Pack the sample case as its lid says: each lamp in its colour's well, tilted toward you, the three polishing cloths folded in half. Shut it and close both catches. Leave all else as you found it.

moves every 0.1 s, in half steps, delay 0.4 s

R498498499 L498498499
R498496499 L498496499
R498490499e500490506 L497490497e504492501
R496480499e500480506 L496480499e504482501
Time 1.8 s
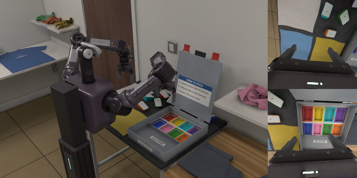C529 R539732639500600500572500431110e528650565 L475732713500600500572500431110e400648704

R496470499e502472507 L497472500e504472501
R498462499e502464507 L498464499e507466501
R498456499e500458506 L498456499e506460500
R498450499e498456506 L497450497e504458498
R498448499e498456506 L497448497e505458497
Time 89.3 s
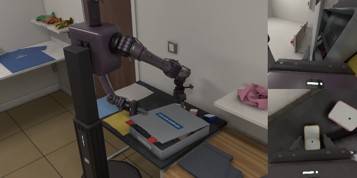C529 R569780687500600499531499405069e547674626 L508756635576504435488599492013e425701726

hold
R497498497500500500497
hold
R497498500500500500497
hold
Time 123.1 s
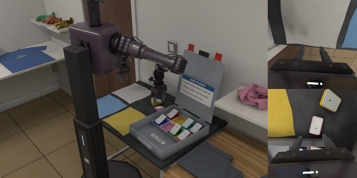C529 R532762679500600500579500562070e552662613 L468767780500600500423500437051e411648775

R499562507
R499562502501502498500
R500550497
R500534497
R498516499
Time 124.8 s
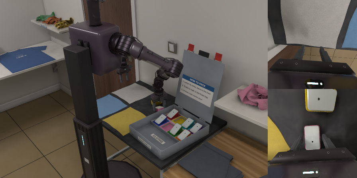C529 R532780685500600500592500538067e548672622 L468767780500600500423500437051e411648775

R498500499500500500497
hold
R498498499500500500497
hold
R498498499501500498497
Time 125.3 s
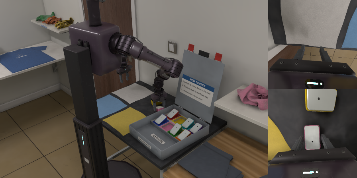C529 R532780685500600500592500538061e548672622 L468767780500600500423500437051e411648775

hold
R498500499500500500497
hold
R498500499500500500497
hold
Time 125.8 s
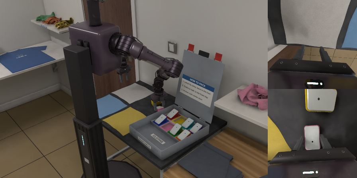C529 R532780685500600500592500538052e548672622 L468767780500600500423500437051e411648775

R498500499500500500497
R498500499500500500497
R500500497500500500497
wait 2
R498482499
R498462499
R500440500
R498426499e518468492
R500416494500496500500
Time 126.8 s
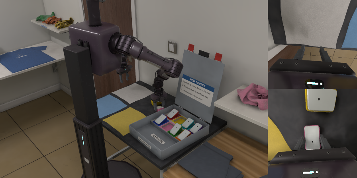C529 R532780685500600500592500538049e548672622 L468767780500600500423500437051e411648775

R501420487500490500500
R503452476500478500500
R505484464499468502500
R506498460499464502500
R507500458500464500497
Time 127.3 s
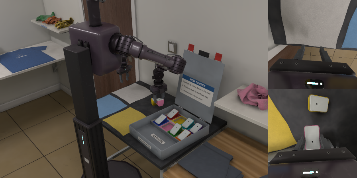C529 R532763684500600500592499539049e552665618 L468767780500600500423500437051e411648775

R507502458500464500500
R506500460500464500500
R504500459500464500500
R504500461500464500500
R506500460500464500500
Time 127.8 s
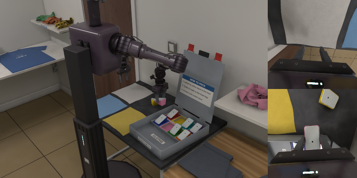C529 R534757674500600500575500566049e553659609 L468767780500600500423500437051e411648775

R506500460500464500500
R506500460500464500500
R504498461500464500500
R504498461500464500500
R506498460500464500500
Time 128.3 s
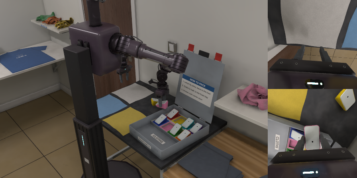C529 R535757665500600500550500586049e551654600 L468767780500600500423500437051e411648775

R506500460500464500500
R504500461500464500500
R504500461500464500500
R506498460501464498500
R506498460501464498500
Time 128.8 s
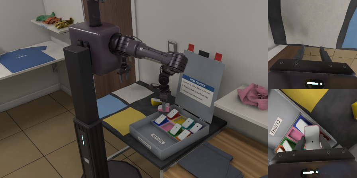C529 R538757654499600500518500598049e549649590 L468767780500600500423500437051e411648775

R504500461500462500500
R504500461500464500500
R506500460500464500500
R504498461500464500500
R504504461500466500500
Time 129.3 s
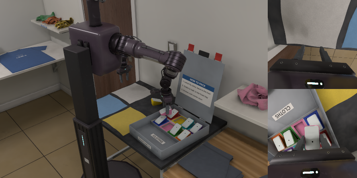C529 R540758642500600500479500598049e545644582 L468767780500600500423500437051e411648775

R502530470500474500500
R500556482500484500500
R500562494500492500500
R500556500
R497544500
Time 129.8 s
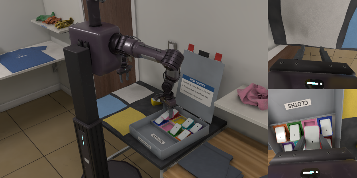C529 R542759631499600500448500585049e541639576 L468767780500600500423500437051e411648775

R496530499e511516520
R497518497
R500510500501500498509
hold
R497500500
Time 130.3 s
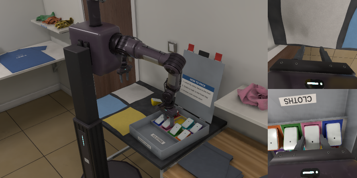C529 R542774630499600500443500582049e544646581 L468767780500600500423500437051e411648775

hold
hold
hold
hold
hold
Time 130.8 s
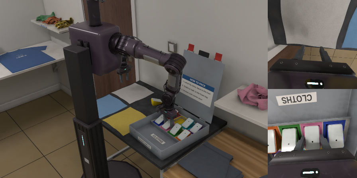C529 R542777630499600500443499582055e545647583 L468767780500600500423500437051e411648775

R498484499
R498468499
R498454499
R498444496
R510454477504500493500
R522472453510500485503
R528486437514500481500
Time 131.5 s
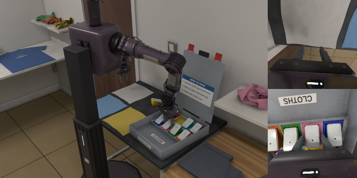C529 R542774630500600500443499582058e544645581 L468767780500600500423500437051e411648775

R532496435514500478500
R528516450512500484500
R522534474506500490500
R515542495502500494500
R507540504
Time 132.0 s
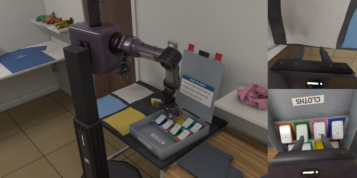C529 R547764621509599507443500582061e536633571 L468767780500600500423500437051e411648775

R502532504
R500520503
R497510500
R498502499
hold
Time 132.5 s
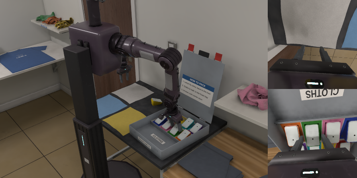C529 R552771614518598512443500582061e537636572 L468767780500600500423500437051e412648775

R499498502500500500497
hold
hold
hold
hold
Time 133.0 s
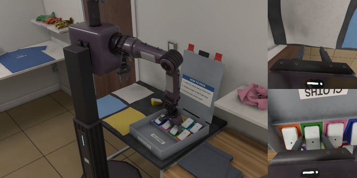C529 R553776615518598512443500582061e539639574 L468767780500600500423500437051e411648775

hold
R497498500501500498497
hold
R498498499500500500497
hold
R498498499500500500497
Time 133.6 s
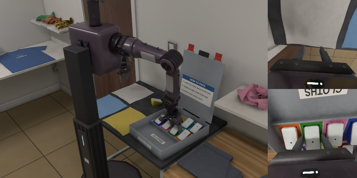C529 R553776615518598512443500582058e539639574 L468767780500600500423500437051e411648775

hold
R497498500500500500497
hold
R497498500500500500497
R497498500500500500497
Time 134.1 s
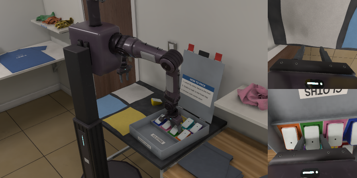C529 R553776615518598513443500582050e539638574 L468767780500600500423500437051e411648775

R497498500500500500497
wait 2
R497494500499500502500
R496490499495500506500
R496490499491500513500
R496492499488500516500
R497494497488500516500
R496496499488500516500
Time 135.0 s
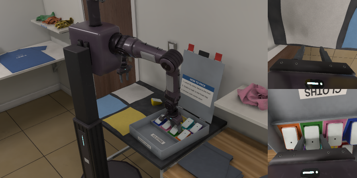C529 R553775615516598512443500582049e539638573 L468767780500600500423500437051e411648775

R496502499492500512500
R497506500495500506500
R498508499
R499508502
R497506500
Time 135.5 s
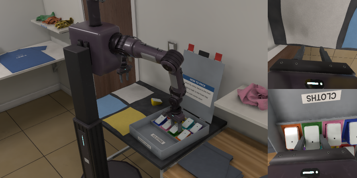C529 R552774615502600502443500582049e540639575 L468767780500600500423500437051e411648775

R497506500500500500509
hold
hold
hold
hold
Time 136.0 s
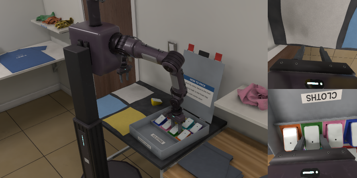C529 R552776615500600500443500582049e541642577 L468767780500600500423500437051e411648775

hold
R497482500
R497462500
R497442500
R495432506500500500503
R480446533500504500500
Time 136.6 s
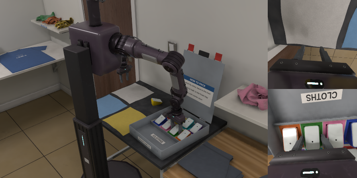C529 R552777615500600500443500582058e542642577 L468767780500600500423500437051e411648775

R463468564500506500505
R453488581500508500500
R451498584500508500500
R449498586500508500500
R449498583500508500504e535544560
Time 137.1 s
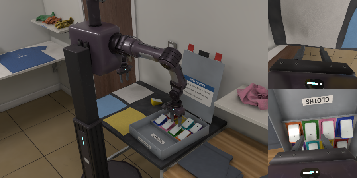C529 R551763618500600500444500583061e538635572 L468767780500600500423500437051e411648775

R449500583500508500500
R452500583500508500503
R449500583500508500500
R451498584500508500500
R456500587500508500500
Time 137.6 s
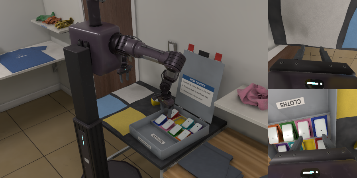C529 R537762641500600500451500587067e545644583 L468767780500600500423500437051e411648775

R465502589500508500500
R485504590500508500500e508530594
R504506593500508500503
R514506594500506500500
R512506593500506500500
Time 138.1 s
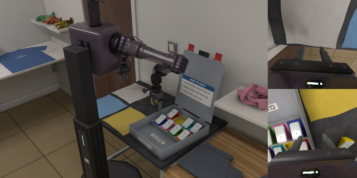C529 R525762665500600500458500591070e552657604 L468767780500600500423500437051e411648775

R512506593500508500500
R514508594503508500500
R512520584503506500500
R511534570500504500500
R506548539
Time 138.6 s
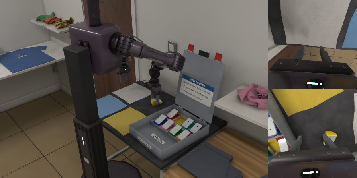C529 R525764691500600499464500593073e552665629 L468767780500600500423500437051e411648775

R502556510501502498500
R500550497
R501534496
R500516497
R500504497
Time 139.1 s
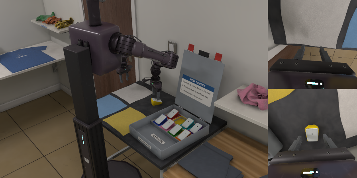C529 R528772712499600499469500595073e545670647 L468767780501600500423500437051e411648775

hold
R500498497500500500497
hold
R500498497
hold
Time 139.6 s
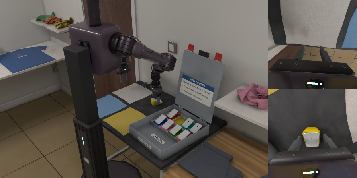C529 R528780712500600500470500595073e542673649 L468767780501600500423500437051e411648775

hold
R500498497500500500497
hold
R498498499500500500497
hold
R500500497500500500497
R500500497
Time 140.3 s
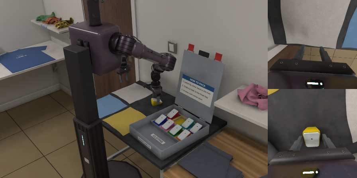C529 R528780712500600500469500595067e543673649 L468767780501600500423500437051e411648775

R498498499500500500497
R498498499
R500498497501500498497
hold
R500500497500500500497
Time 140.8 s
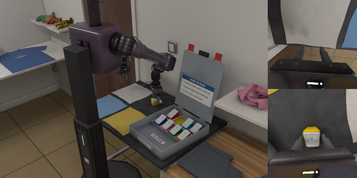C529 R528780712500600500470500595061e542673649 L468767780501600500423500437051e411648775

hold
R498498499500500500497
hold
R500498497500500500497
R500498497
